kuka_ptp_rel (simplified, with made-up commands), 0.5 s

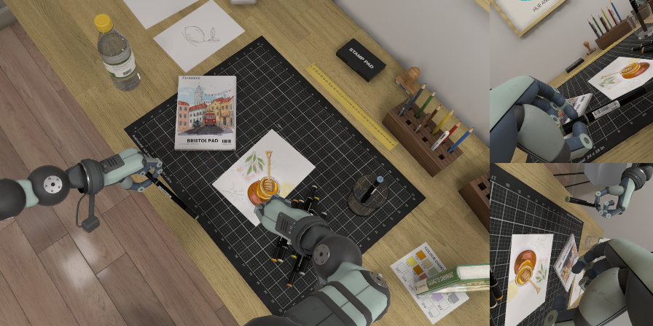R joints 145 24 -45 104 -60 -11 -108, 497 -409 120, 58 -22 -78, 31 95 -4, 21, tips 14 16 90, 14 63 91, 5 36 62, -8 34 55. L joints 105 3 48 73 -8 -5 -45, 579 -159 80, 2 -48 -88, -60 70 -40, 2, tips 16 -28 91, 16 -47 92, 5 -38 53, -9 -36 47. Torso joints 514. Camera 252 -327 945, 38 -1 -93, -3 -100 0

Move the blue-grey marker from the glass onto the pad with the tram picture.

R: PTP_REL {A1 1.28, A2 4.70, A3 -3.26, A4 4.74, A5 1.54, A6 19.50, A7 -9.65}
L: PTP_REL {A1 2.54, A2 1.07, A3 0.56, A4 5.42, A5 4.78, A6 10.71, A7 4.47}
L: GRIP(0.0)
